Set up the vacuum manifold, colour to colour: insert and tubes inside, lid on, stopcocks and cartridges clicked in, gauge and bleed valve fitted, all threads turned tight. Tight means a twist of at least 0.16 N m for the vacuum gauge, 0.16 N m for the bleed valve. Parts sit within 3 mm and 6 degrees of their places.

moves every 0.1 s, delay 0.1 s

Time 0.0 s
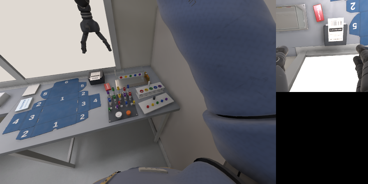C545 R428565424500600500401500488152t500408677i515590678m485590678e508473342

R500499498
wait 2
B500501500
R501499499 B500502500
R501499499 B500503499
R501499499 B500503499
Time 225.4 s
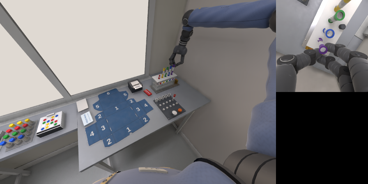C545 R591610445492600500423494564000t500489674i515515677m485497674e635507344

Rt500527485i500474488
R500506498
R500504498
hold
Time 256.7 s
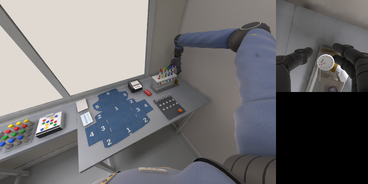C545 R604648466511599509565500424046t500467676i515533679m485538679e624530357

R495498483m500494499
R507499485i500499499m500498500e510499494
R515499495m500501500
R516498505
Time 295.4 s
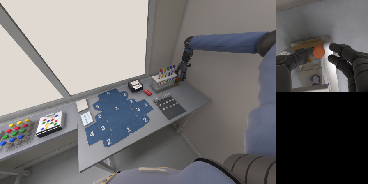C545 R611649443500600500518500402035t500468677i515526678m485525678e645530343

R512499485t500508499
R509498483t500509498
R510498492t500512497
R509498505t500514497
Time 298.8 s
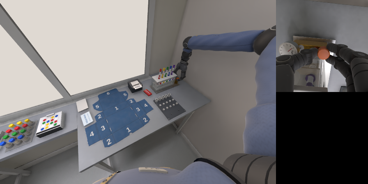C545 R610650446500600500543500410016t500481675i515519677m485519677e641529346

R501497499500521500500
R501497499500521500500e498504502
R501497498501521500500
R501497498501522500500
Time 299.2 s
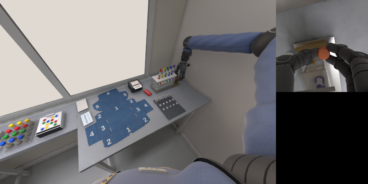C545 R610650446500600500515500401015t500481675i515519677m485519677e641531346

R500497498500518500500
R499497498500510500500i500478491
hold
hold
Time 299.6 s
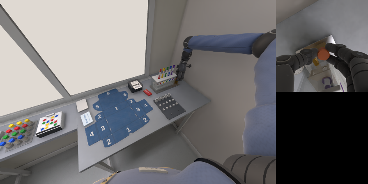C545 R610650446500600500493500400015t500481675i515516677m485520677e642532345

Rt500523489i500485493m500480492
Rt500508497i500495498m500493498
Rt500499500i500501500m500501500
Rt500498500i500502500m500502500
Rt500497500i500504500m500503500
Rt500497500i500505500m500504500
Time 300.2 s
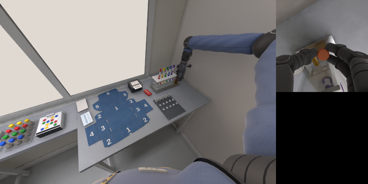C545 R611649446500600500492500400019t500478676i515517677m485522678e642532345

Rt500490500i500513500m500509500
Rt500492500i500514500m500507500
Ri500510500m500504500
Ri500503500
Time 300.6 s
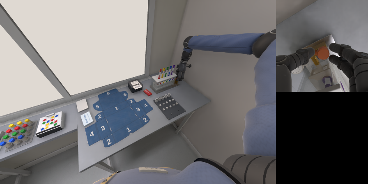C545 R610649446500600500492500400037t500470676i515528677m485529678e642532345

R500497499i500499500
R499492499t500499501i500498501
R499484498
R499475497
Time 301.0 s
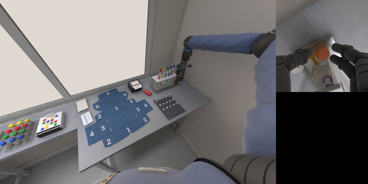C545 R610649446500600500492500400040t500468676i515531678m485530678e642532345

R501467496
R503459493
R505453491
R506450489e503480492
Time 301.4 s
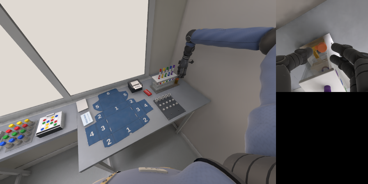C545 R611636445500600501492501400040t500468677i515530678m485530678e644527342

R506449488e501474491
R505450488499500500500e497467491
R506452489e493461491
R505458491e491464492
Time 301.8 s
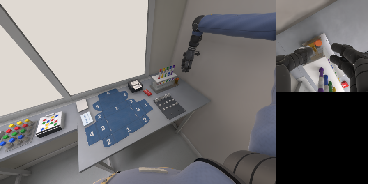C545 R614616440500600501492501400040t500468677i515530678m485530678e646515336

R504467492e491470494
R503478493e493482497
R502485495e496492499
R500493497
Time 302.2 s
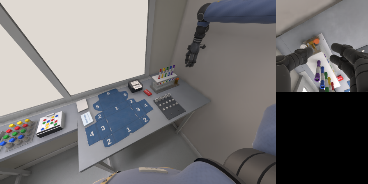C545 R616602438500600501492500400040t500468677i515530678m485530678e645501332

hold
hold
hold
hold
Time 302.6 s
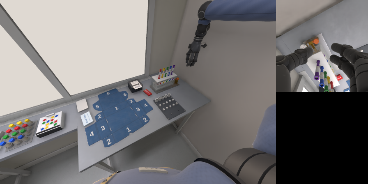C545 R616600437500600500492500400040t500468677i515530678m485530678e644500331

hold
hold
R499498499
hold
hold
R498498498
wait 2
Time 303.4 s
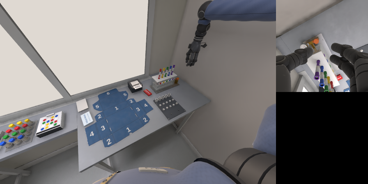C545 R616600437500600500492500400040t500468677i515530678m485530678e644500332

hold
hold
hold
hold
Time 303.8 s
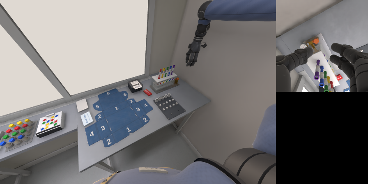C545 R616600437500600500492500400040t500468677i515530678m485530678e644500332

hold
hold
hold
hold
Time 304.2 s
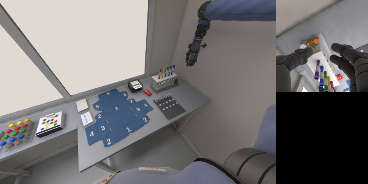C545 R616600437500600500492500400040t500468677i515530678m485530678e644500332

done
